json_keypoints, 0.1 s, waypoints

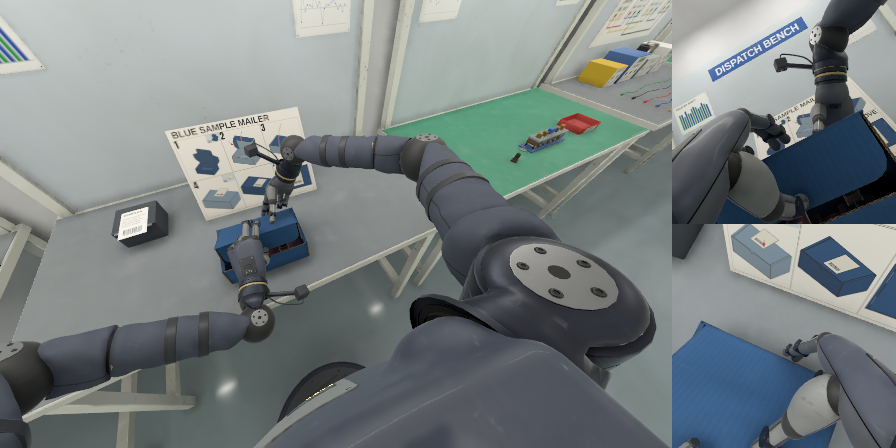R 595 -122 903, -44 54 -71, 83 -4 -55, 96, tips 16 -12 123, 24 105 125, 7 106 125, -10 40 66, -21 39 60. L 512 -67 932, 79 -33 -52, -53 7 -85, 62, tips 15 -8 124, 24 -84 126, 6 -84 125, -10 -40 66, -21 -39 60. Base. Camera 113 -42 1421, 52 -35 -78, -56 -83 0
{"right": {"points": [648.7, -187.7, 988.6, 547.0, -120.1, 935.2, 643.6, -124.7, 871.2], "thumb": [16.3, -12.3, 123.0], "index": [23.7, 104.8, 124.6], "middle": [6.6, 106.4, 125.5], "ring": [-9.6, 40.1, 66.0], "little": [-21.5, 39.0, 59.9]}, "left": {"points": [417.8, -27.3, 994.1, 490.8, -64.2, 897.3, 533.9, -70.0, 966.4], "thumb": [15.4, -7.5, 124.2], "index": [24.0, -84.3, 125.5], "middle": [6.5, -84.2, 125.0], "ring": [-10.2, -40.3, 65.9], "little": [-21.1, -38.7, 59.7]}, "base": [0.0, 0.0, 0.000]}

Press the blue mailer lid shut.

{"right": {"points": [632.0, -181.4, 990.6, 537.2, -117.9, 921.6, 641.3, -123.8, 870.8], "thumb": [15.1, -12.0, 123.4], "index": [24.1, 105.5, 124.7], "middle": [6.6, 106.5, 125.5], "ring": [-9.6, 40.2, 65.5], "little": [-21.6, 38.9, 59.3]}, "left": {"points": [414.7, -27.5, 986.5, 490.8, -65.0, 895.2, 526.8, -69.7, 951.9], "thumb": [15.8, -10.3, 124.3], "ring": [-10.3, -40.2, 65.4], "little": [-20.7, -38.7, 59.8]}, "base": [0.0, 0.0, -0.001]}
